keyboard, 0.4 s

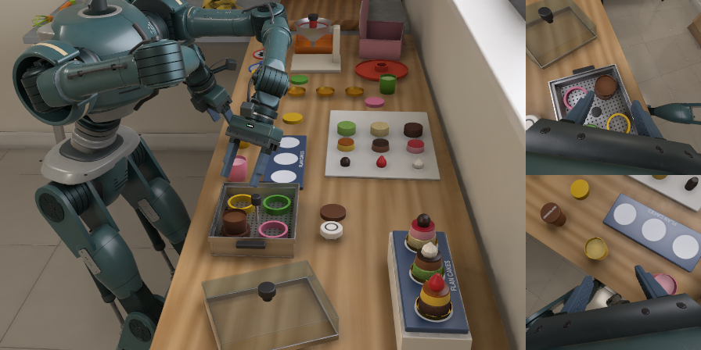R -124 730 1516, 33 91 26, 63 0 -78, 74. L -74 705 1195, -35 81 -47, -81 0 59, 65. Base. Camera 838, -2 51 86, 100 4 0

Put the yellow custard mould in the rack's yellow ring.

R> d26 f1 w56 L> d23 f14 w87
